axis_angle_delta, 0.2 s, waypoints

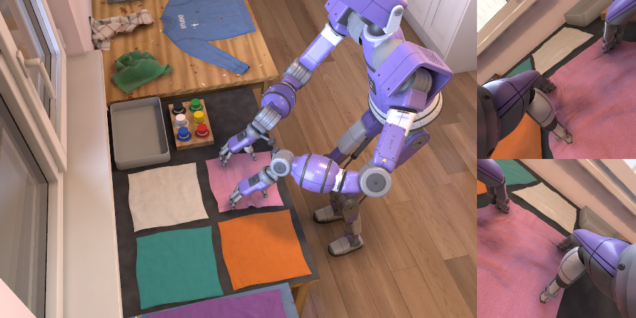R 534 12 1, 0 0 -100, 100 -10 0, 96, tips 16 -12 123, 21 106 124, 4 106 125, -13 107 122. L 549 183 0, 0 0 -100, -99 10 0, 96, tips 15 12 123, 21 -105 124, 4 -106 126, -13 -107 122. Base. Camera 840 1077 1392, -17 -60 -78, -96 28 -1

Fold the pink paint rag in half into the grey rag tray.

right position: 0.0 0.0 -0.4; rotation: -0.20 0.57 -0.79 0.8; thumb: 0.0 0.0 0.0; index: 0.0 0.1 0.0; middle: 0.0 0.0 0.0; ring: 0.0 -0.1 0.0
left position: 0.0 0.0 -0.4; rotation: 0.16 0.08 -0.98 0.7; thumb: 0.0 0.1 0.1; index: 0.0 0.0 0.0; middle: 0.0 0.0 0.0; ring: 0.0 0.0 0.0
